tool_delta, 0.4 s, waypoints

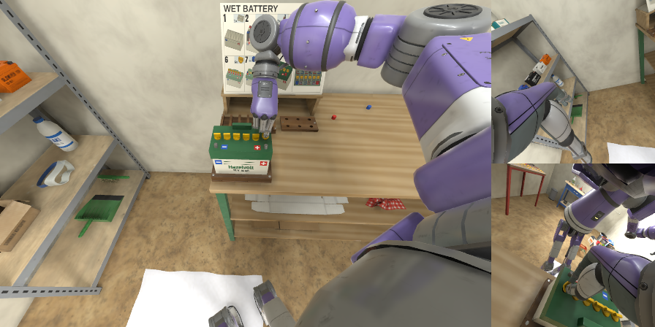R 58 336 365, 0 100 0, -9 0 -100, 0, tips 16 39 124, 16 55 125, 6 45 62, -10 43 56. L -480 273 -15, 0 100 0, 46 0 -89, 96, tips 15 12 123, 21 -106 124, 4 -106 125, -13 -107 122. Base. Head -27 53. Camera 1367, 0 80 60, 100 0 0

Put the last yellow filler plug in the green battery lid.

R501497507500500500501t502512496i502489496m500500500r500499500 L500500500 E500500
